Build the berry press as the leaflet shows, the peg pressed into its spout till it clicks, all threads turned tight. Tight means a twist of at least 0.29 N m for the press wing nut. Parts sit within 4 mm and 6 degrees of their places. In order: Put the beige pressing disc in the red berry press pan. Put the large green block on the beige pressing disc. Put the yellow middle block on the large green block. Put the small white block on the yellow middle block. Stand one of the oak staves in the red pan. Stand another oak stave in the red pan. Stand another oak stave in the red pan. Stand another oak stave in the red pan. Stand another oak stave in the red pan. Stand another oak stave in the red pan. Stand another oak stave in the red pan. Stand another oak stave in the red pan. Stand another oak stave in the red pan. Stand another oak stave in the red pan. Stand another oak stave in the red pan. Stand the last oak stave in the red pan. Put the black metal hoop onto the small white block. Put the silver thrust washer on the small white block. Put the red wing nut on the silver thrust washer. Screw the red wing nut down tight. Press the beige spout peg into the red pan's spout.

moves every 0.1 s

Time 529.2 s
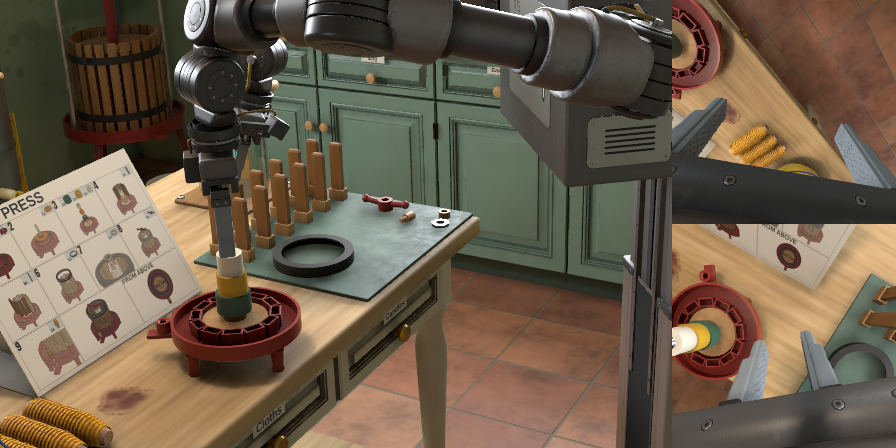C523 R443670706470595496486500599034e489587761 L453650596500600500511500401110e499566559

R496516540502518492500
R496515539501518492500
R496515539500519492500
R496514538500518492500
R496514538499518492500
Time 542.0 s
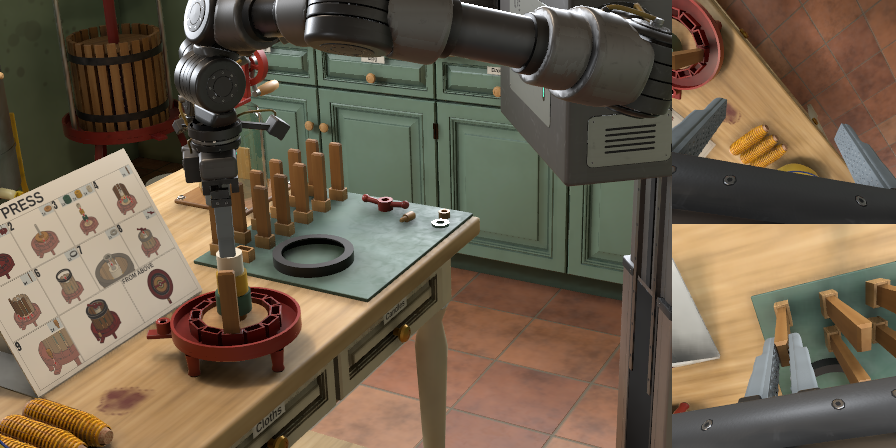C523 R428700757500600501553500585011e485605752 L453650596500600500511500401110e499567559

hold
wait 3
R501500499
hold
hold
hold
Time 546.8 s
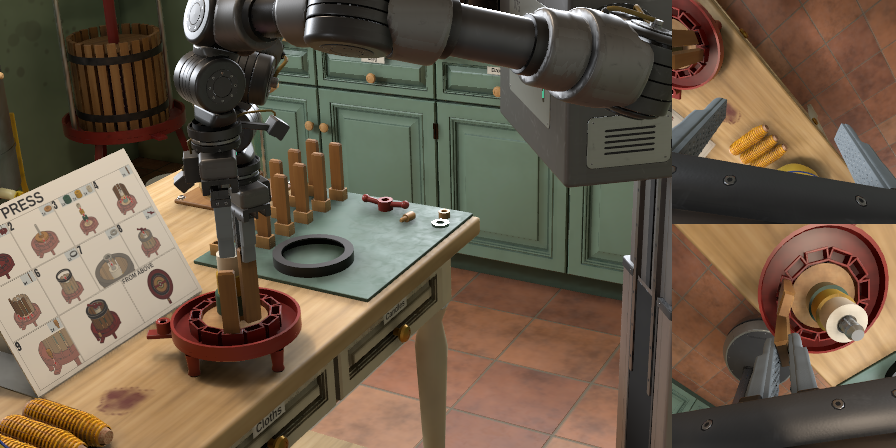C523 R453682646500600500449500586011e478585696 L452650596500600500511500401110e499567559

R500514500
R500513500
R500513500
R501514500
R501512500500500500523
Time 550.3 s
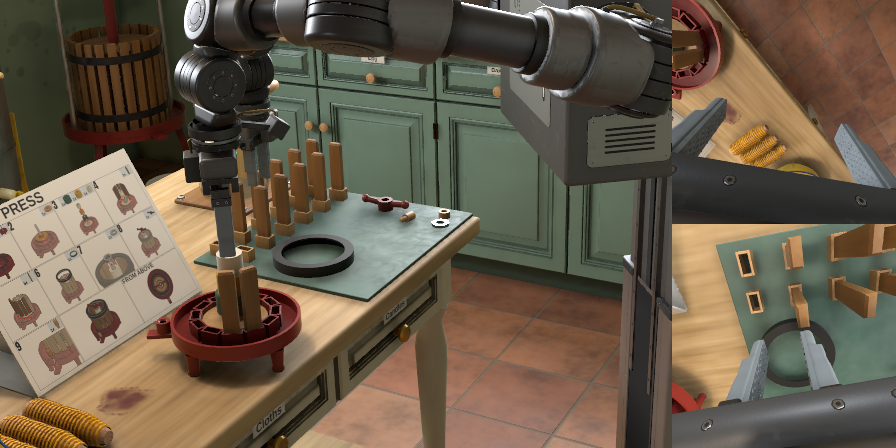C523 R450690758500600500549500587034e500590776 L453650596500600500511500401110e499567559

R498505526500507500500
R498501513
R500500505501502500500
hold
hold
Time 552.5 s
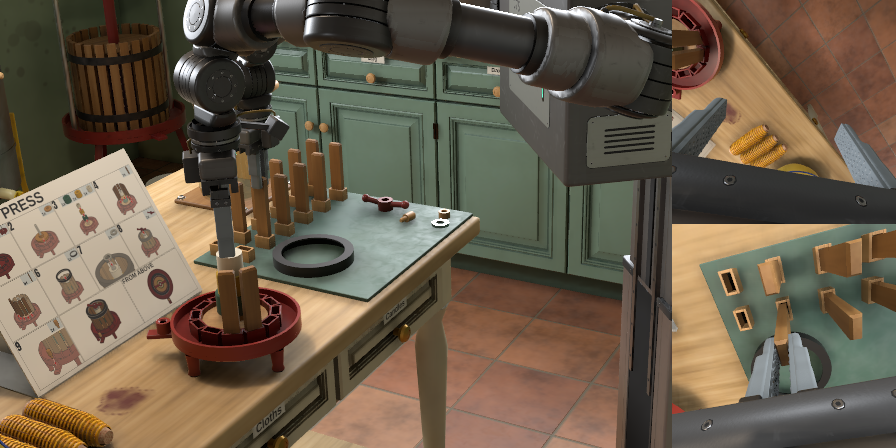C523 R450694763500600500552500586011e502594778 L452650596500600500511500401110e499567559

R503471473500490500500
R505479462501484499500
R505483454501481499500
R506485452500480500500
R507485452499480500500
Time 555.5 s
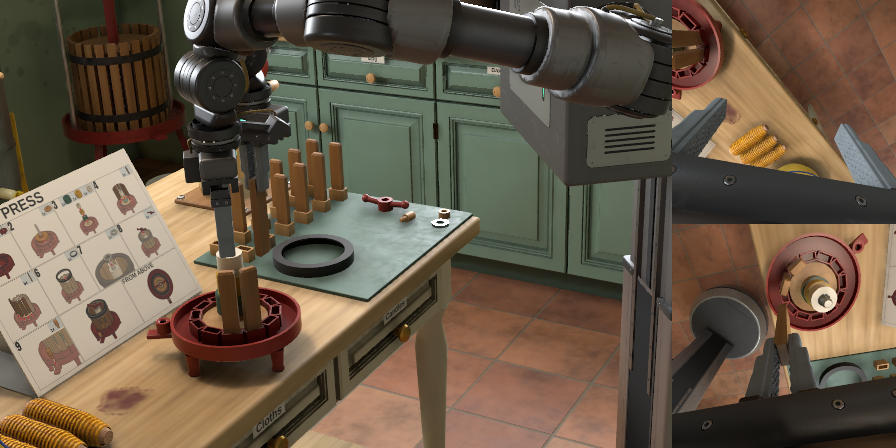C523 R459654652500600500413500549011e481566706 L452650596500600500511500401110e499567559

R500520500
R500533501500499500500
R499540501
R499545501
R500543500
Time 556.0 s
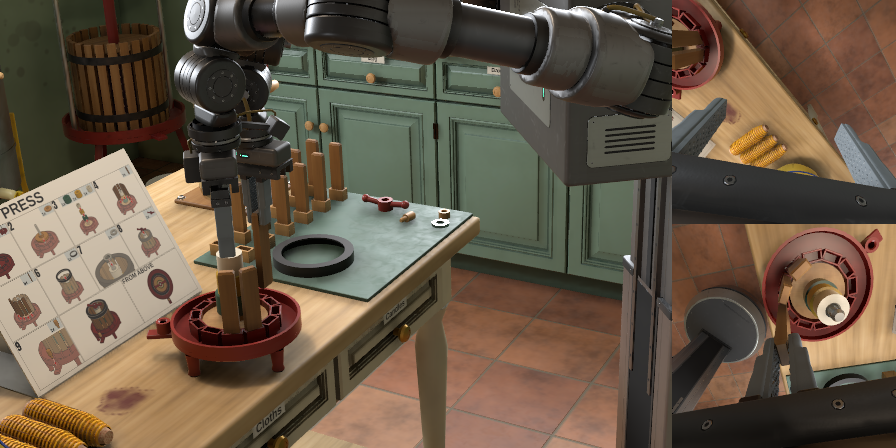C523 R459671652500600500413500549011e478577705 L452650596500600500512500401110e499567559

R501534500
R501525500
R501518500
R500514500
R500513500
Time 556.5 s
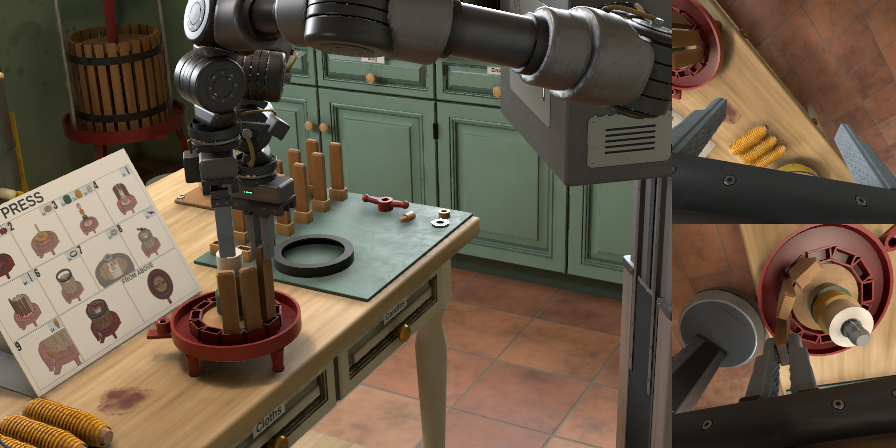C523 R459684652500600500413500549011e477586704 L453650596500600500511500401110e499567559

R500513500
R500514500
R500512500500500500523
R500507500
hold
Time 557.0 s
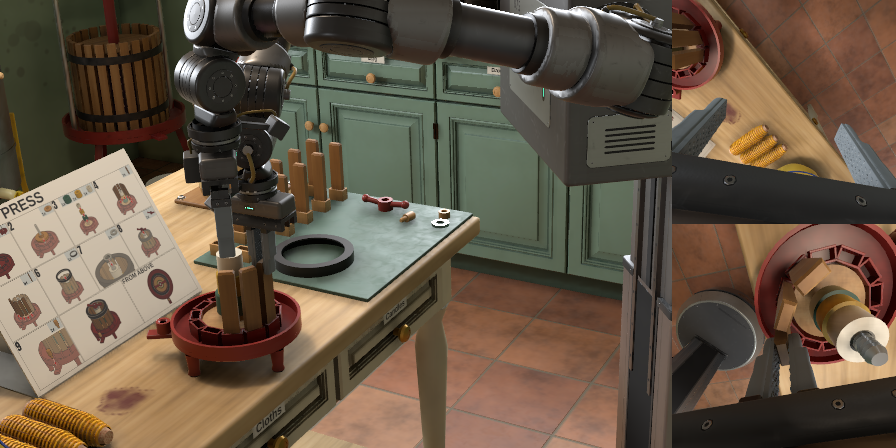C523 R459690652500600500413500549013e477590703 L452650596500600500511500401110e499567559

hold
hold
hold
hold
hold
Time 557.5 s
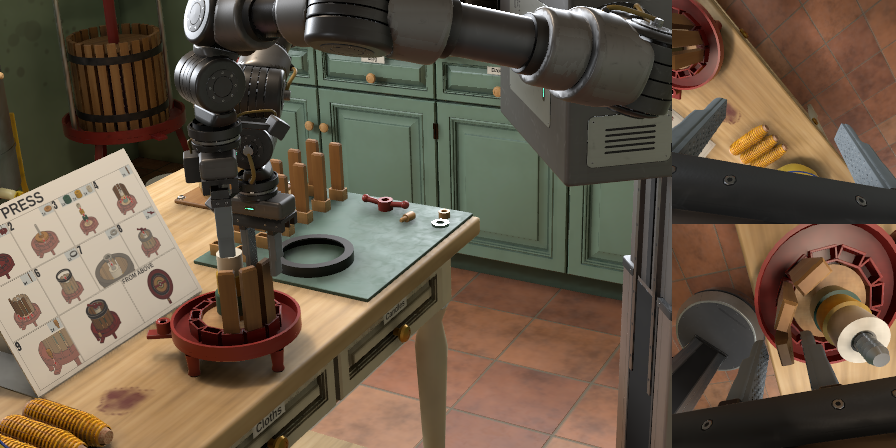C523 R459690652500600500413500549034e477590703 L453650596500600500511500401110e499567559

hold
hold
R500489500
R500478502
R499471507500502500500e501477509
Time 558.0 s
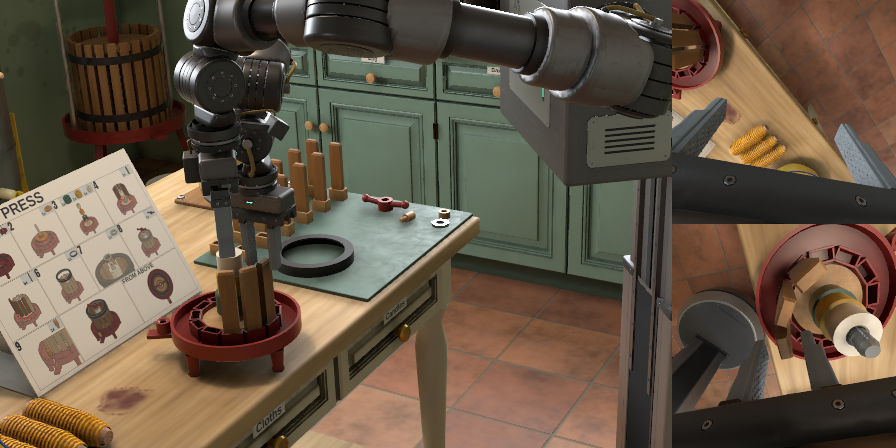C523 R459686653500600500413500549034e477587704 L452650596500600500511500401110e499567559

R497473515500505500500e501477515
R494481527500511500500
R491493538500516500500
R489502546500519500500
R488505550500519500500
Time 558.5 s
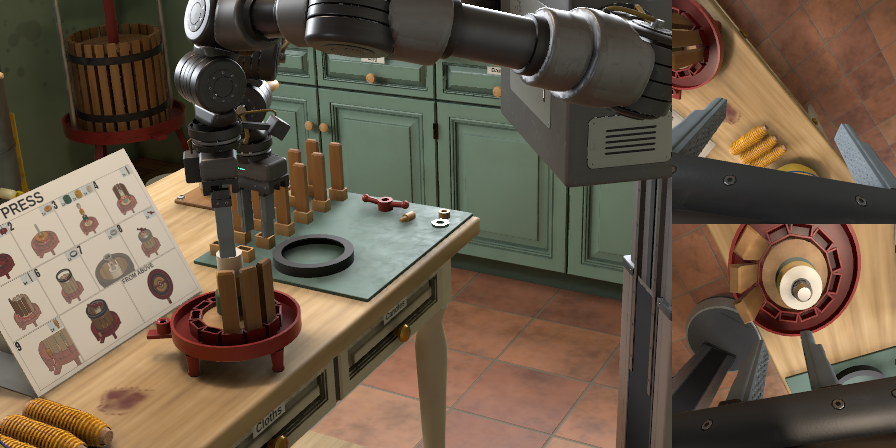C523 R456678667500600500424500566034e477582718 L453650596500600500512500401110e499567559

R488506551500520500500
R489506550500520500500
R489506550501520500500
R488506551501520500500
R488506550500519500500
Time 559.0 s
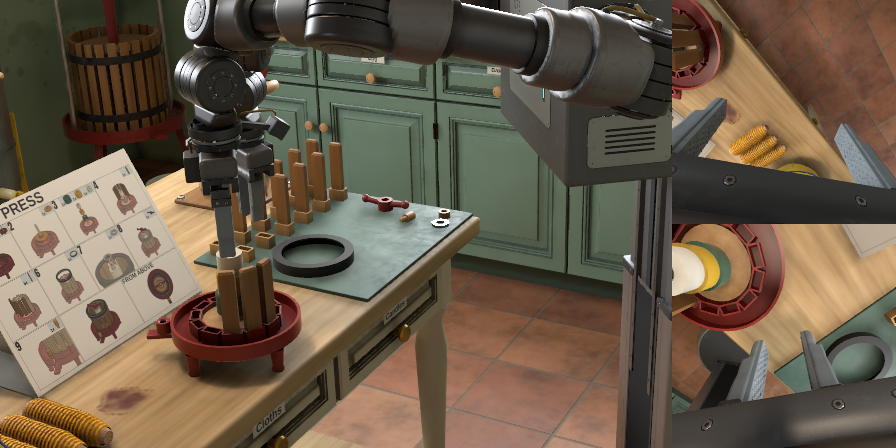C523 R451681693500600500452500588034e480585739 L453650596500600500511500401110e499567559

R488507551500520500500
R489507551500520500500e511502534
R489506551500520500500
R488505550500519500500
R488506549500519500500
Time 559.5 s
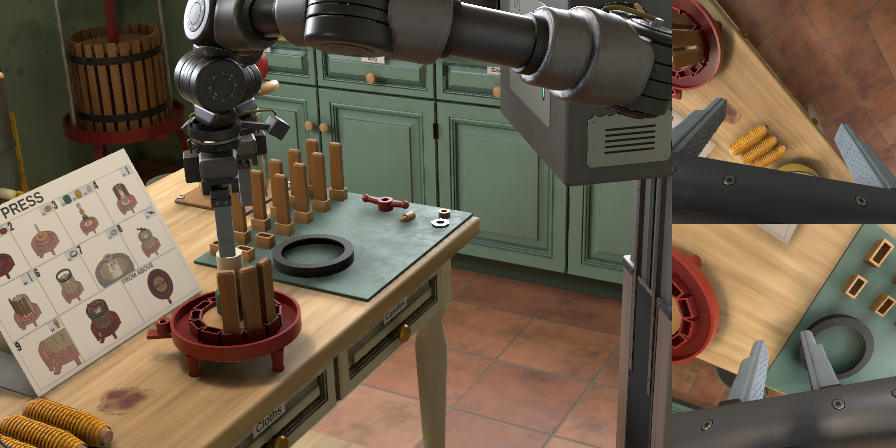C523 R447685719500600500485500599034e487587756 L453650596500600500511500401110e499567559

R488506550500520500500
R488506550501520500500
R489506551501520500500
R489506550500520501500
R489506551500520501500
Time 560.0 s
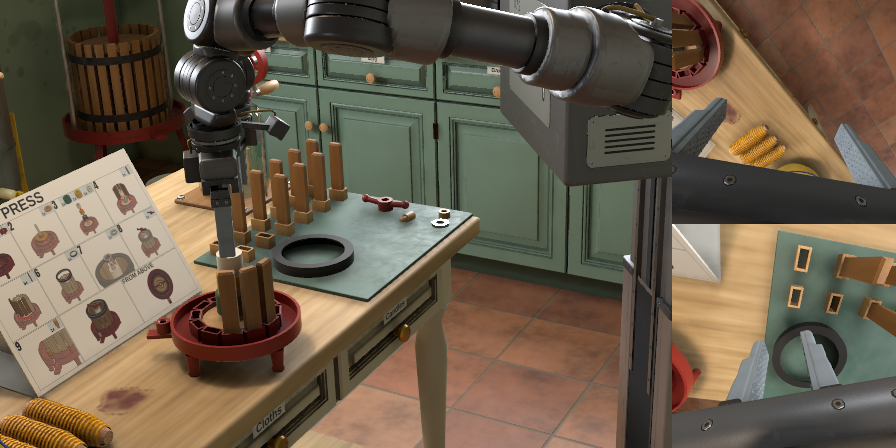C523 R442688745500600500520500598034e493592767 L452650596500600500511500401110e499567559

R488506550500519500500
R488506548501519500500
R490506544501517500500
R492504534501514500500
R495502523500509500500
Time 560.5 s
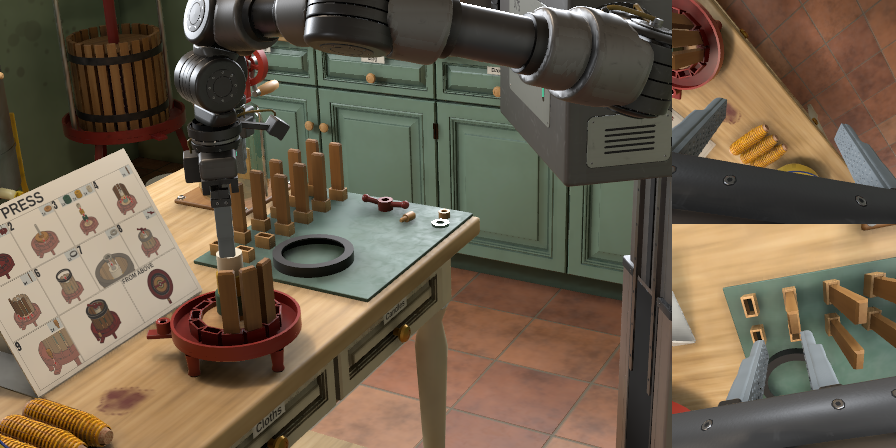C523 R438691768500600500549500587034e494596769 L452650596500600500511500401110e499567559

R497501511500505501500
R499500504
hold
hold
hold
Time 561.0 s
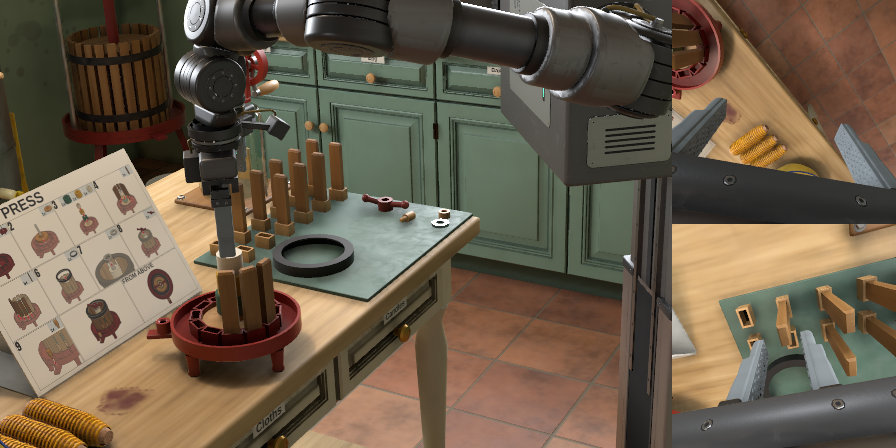C523 R437691771500600500553500585034e494597769 L453650596500600500511500401110e499567559

R500510500
R500519500
R500523500
R500519500500500500466
R500512500
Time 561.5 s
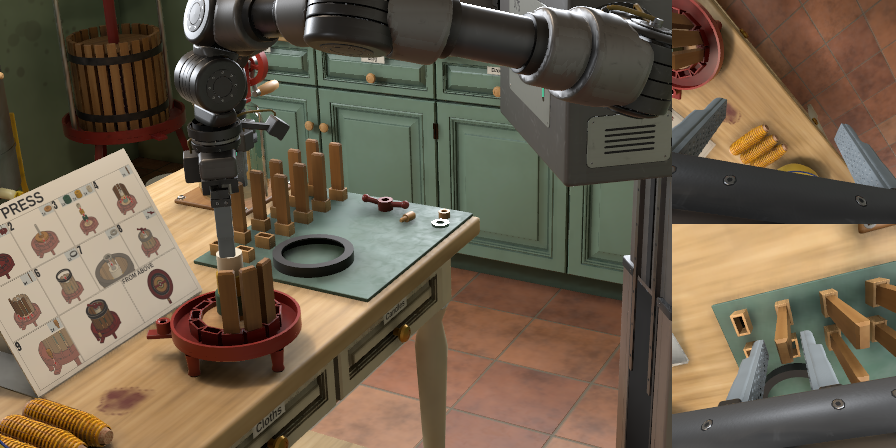C523 R437700771500600500553500585032e493602767 L452650596500600500511500401110e499567559

hold
R500500500
hold
hold
hold
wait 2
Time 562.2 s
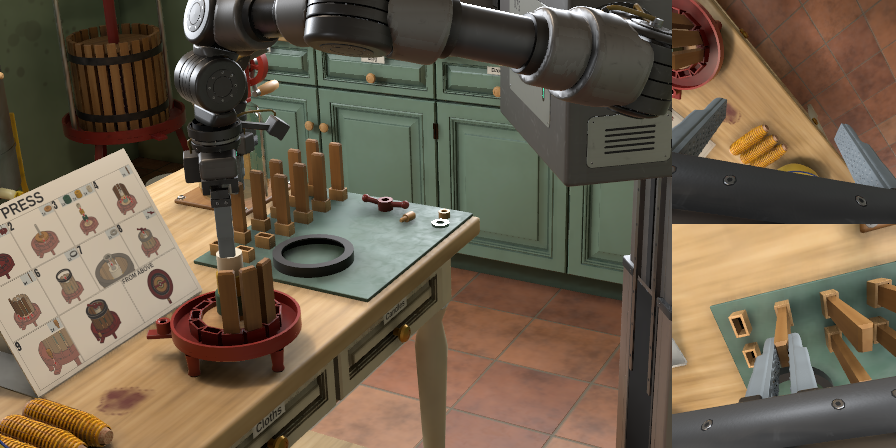C523 R437700771500600500553500585011e493603766 L452650596500600500511500401110e499567559

R500488499
R501477498
R503467492500502500500e505474508
R506466482500504500500
R509470467500509500500
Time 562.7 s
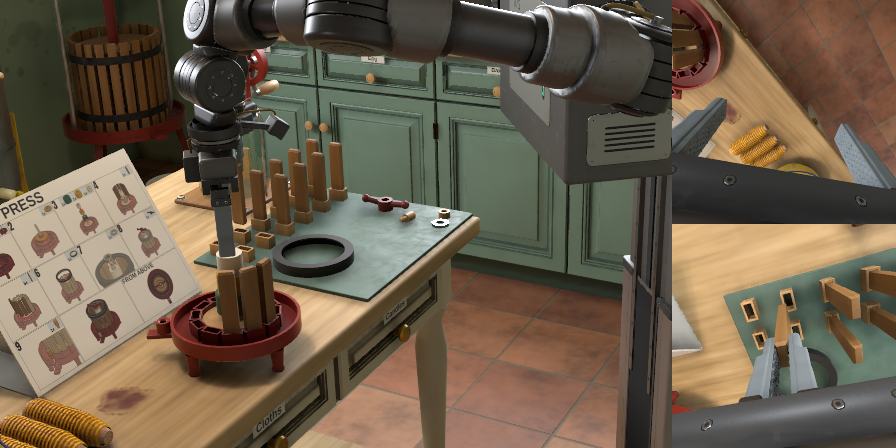C523 R438688766499600500556500583011e495595770 L453650596500600500511500401110e499566559

R513477453500512499500
R515482446500514499500
R515483443500515499500
R515483443499515500500e493485487
R515482443499515500500e491480482
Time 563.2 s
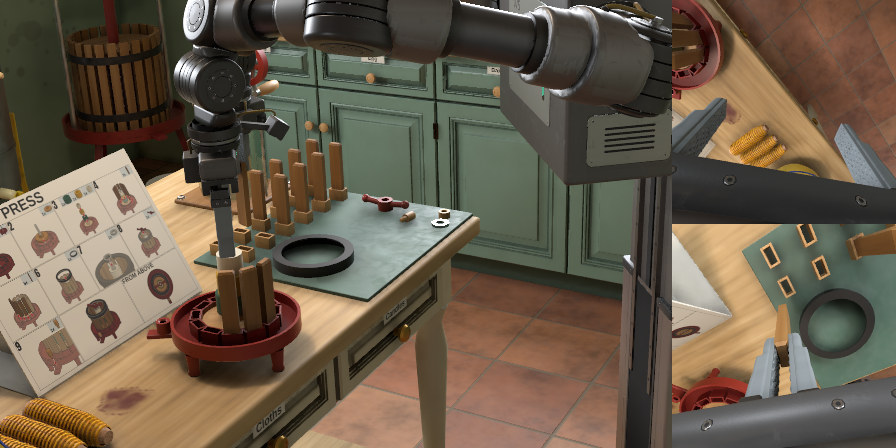C523 R444678739499600500575500566011e494589768 L452650596500600500512500401110e499566559

R516482444500515499500e489479477
R516482444500514499500e488485475
R516483443500514500500e488483472
R515484444499515500500e488483468
R515483444499515499500e489483467
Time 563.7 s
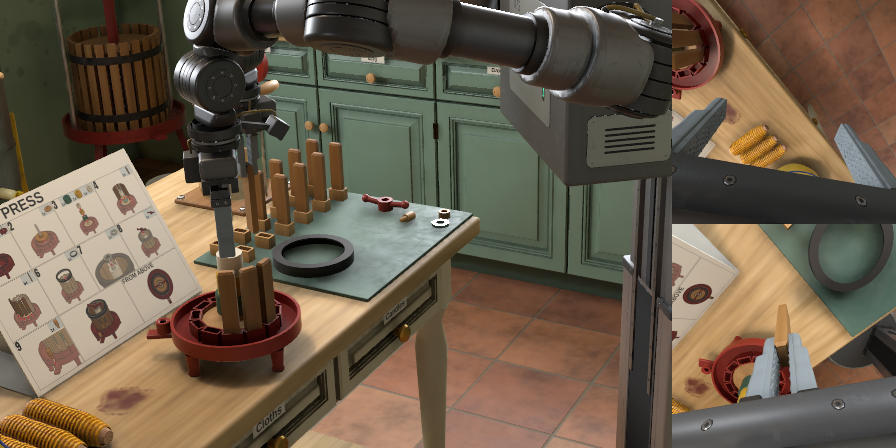C523 R450670710499600500590500545011e487579755 L452650596500600500511500401110e499567559

R515482444499515499500e490480462
R516482444500515500500e491481459
R516483444500515500500e492486459
R516483444500515500500e494485457
R515483445500515500500e497481454
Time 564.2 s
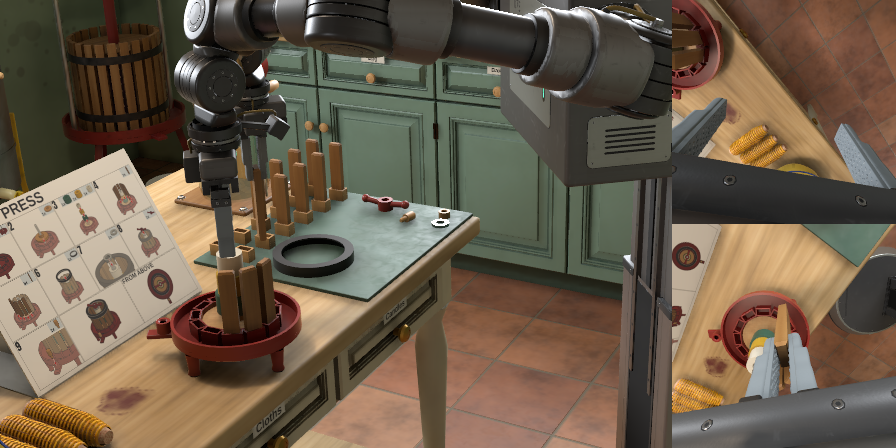C523 R457661681500600501598500520011e482571735 L452650596500600500512500401110e499567559

R514483446500514500500e499484455
R514484449499513500500
R511487460499510500500
R508492473500507500500e502492476
R504496487500504499500e502493486
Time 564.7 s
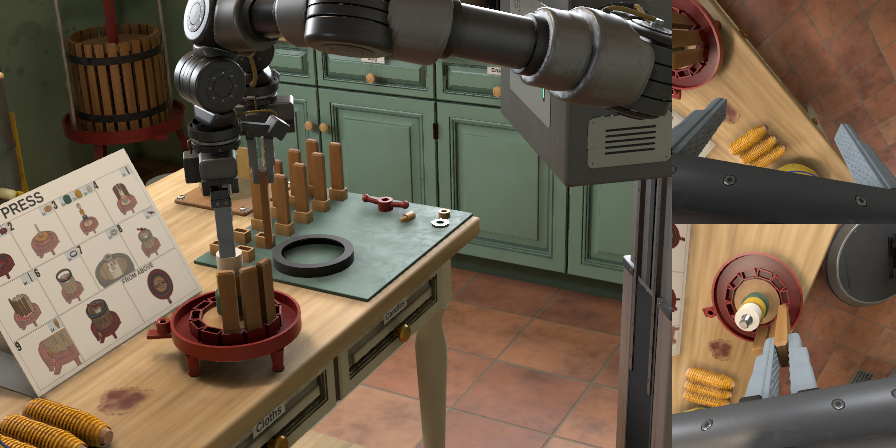C523 R461655661500600501600500502011e481565716 L453650596500600500511500401110e499567559

hold
hold
hold
hold
R500509500
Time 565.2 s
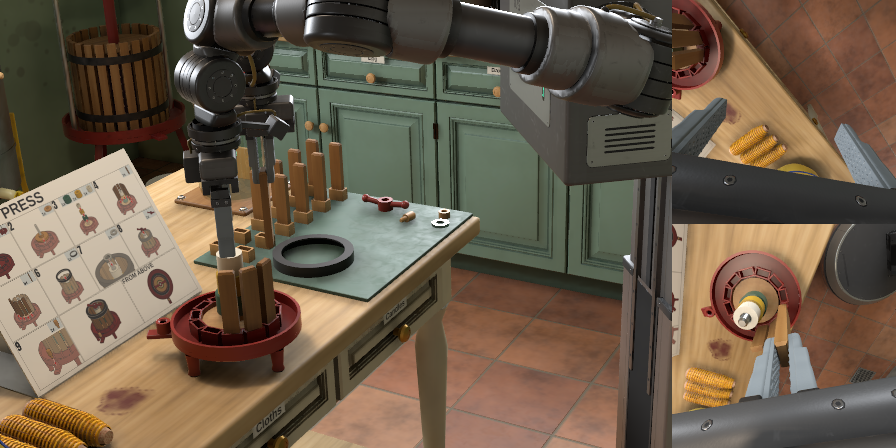C523 R461655661500600500600500501011e481564715 L453650596500600500511500401110e499566559

R500519500500500501500
R500532500
R500541501
R500545501
R500543500e494529495
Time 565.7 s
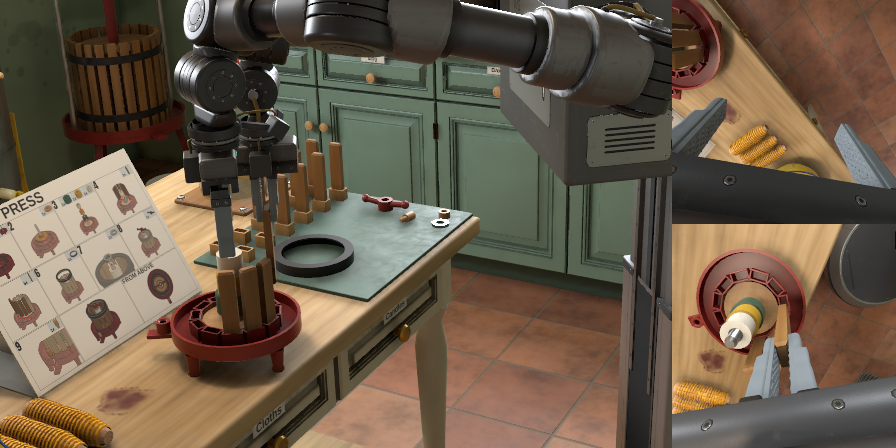C523 R461673661500600500600500501011e478576714 L452650596500600500512500401110e499566559

R500535500e496523495
R500526500e498515496
R500517500e499511496
R501514500
R500512500
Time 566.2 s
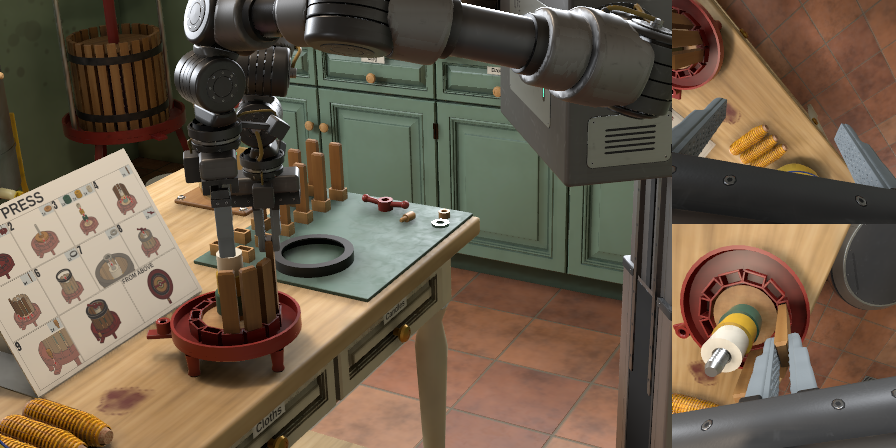C523 R461685661500600500600500501011e477584712 L453650596500600500511500401110e499567559

R500513501
R500514501
R500513500500500500523
R500508500
hold
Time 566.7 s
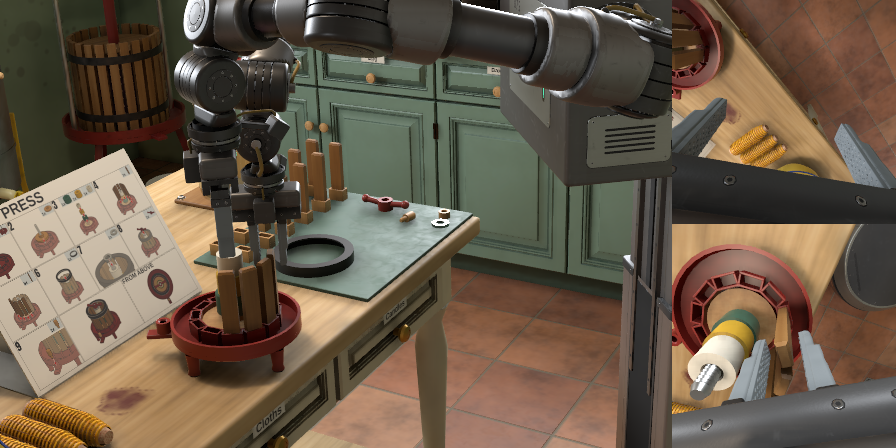C523 R461690661500600500600500501034e476589711 L452650596500600500511500401110e499567559

hold
hold
hold
R500489500
R500477501
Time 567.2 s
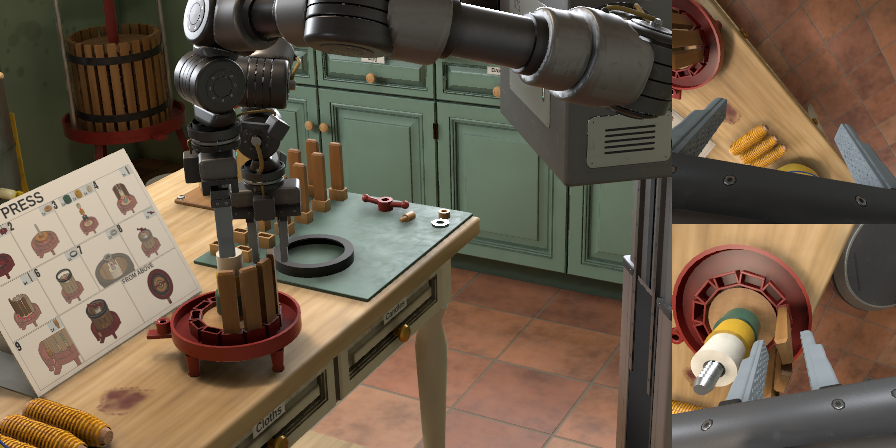C523 R461687661500600500600500501034e476588711 L452650596500600500511500401110e499567559

R500470510500498500500
R500472521500495500500
R498483537500491500500
R496495550500488500500e504488543
R496504558500486499500
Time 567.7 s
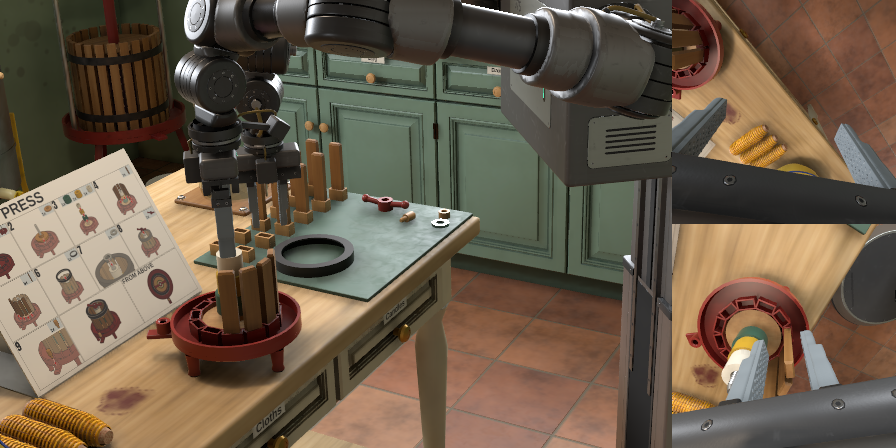C523 R461679677499600500599501515034e478579725 L453650596500600500511500401110e499567559

R496507560500485499500
R497508560501485500500
R496507560501485500500
R496507560500485500500e515507550
R496507560500486500500e518509551
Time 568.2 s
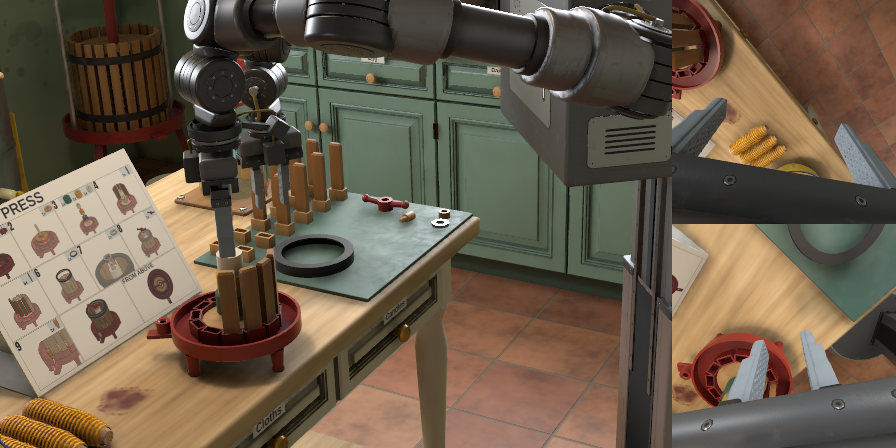C523 R460683708500600500592500540034e485580750 L453650596500600500512500401110e499567559

R497508560500486500500e520511548
R496507560500485500500e522512545
R496507560500485500500e523511541
R496507560501485500500e524514539
R497507559501486500500
